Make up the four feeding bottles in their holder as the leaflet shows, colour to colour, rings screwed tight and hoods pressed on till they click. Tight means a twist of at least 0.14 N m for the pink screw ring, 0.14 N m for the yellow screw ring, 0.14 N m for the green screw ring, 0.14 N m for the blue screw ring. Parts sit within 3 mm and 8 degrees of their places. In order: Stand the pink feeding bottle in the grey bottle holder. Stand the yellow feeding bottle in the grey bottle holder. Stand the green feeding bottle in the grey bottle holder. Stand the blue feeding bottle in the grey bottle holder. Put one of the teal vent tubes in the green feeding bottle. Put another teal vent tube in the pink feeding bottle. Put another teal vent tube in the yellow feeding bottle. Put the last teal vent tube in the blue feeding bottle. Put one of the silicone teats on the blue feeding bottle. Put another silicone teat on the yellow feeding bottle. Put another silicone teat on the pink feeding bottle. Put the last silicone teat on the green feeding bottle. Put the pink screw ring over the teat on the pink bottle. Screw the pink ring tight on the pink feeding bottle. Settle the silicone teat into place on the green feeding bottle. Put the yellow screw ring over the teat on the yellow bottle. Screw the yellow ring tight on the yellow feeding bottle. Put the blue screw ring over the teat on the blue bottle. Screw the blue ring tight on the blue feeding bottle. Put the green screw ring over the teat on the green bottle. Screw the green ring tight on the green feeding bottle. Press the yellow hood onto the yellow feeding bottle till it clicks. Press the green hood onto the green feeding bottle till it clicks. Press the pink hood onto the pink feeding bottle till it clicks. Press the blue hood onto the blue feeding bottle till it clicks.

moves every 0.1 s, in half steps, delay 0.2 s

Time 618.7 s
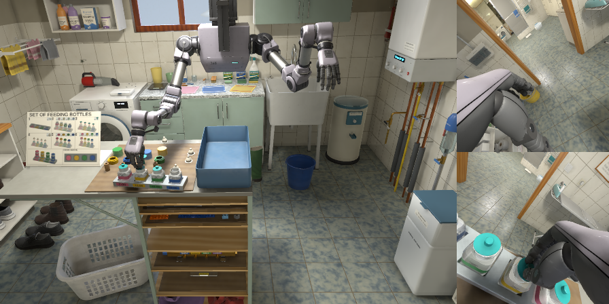C528 R391688572500600500481500402010t515532625i521556626m505557625r488543556l472540551e417649674 L598598578500600500502500600096t515512623i526395624m505394625r484394622l460398603e588615648

Rt500497500i500503500m500503500
R500496500t500498500i500502500
R500478500t500496500i501505500m500505500r500499502l500499502
R499460504t500494500i501509500m500507500r500498506l500499504
R492456530m500507500r500497506l500499504
R485466564t500498500r500498507l500499505
R478496594l500499504
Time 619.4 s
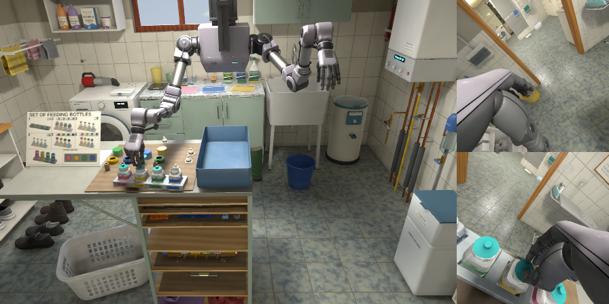C528 R392683573501600499481499402023t515527625i522564626m505564625r488542559l473539553e415649676 L598598578500600500502500600096t515512623i526395624m505394625r484394622l460398603e588615648

R475520610r500500503l500499504
R474536620503500500500r500500502
R474536620
R476536614500500500500
R476534605
